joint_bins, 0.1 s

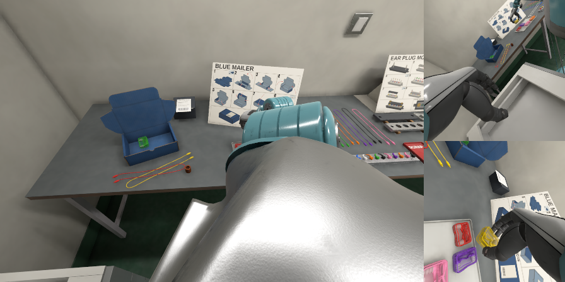R joints -22 12 73 121 38 -79 -30, 145 -627 900, -13 -24 -96, 89 -46 -1, 36, tips 15 21 124, 21 72 125, 4 72 125. L joints 66 49 -36 100 96 -92 -32, 467 229 1097, -2 0 -100, -24 97 1, 52, tips 15 -13 125, 21 -80 125, 4 -80 125. Torso joints 341. Base. Head -67 47. Camera 88 -74 1397, 27 -63 -73, -92 -39 0

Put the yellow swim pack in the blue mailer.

132 135 119 126 131 126 124 57 128 128 128 128 128 128 128 128 128 128 128 128 128 128 128 128 138 128 128 128 128 128 128 128 128 128 128 128 128 128 128 128
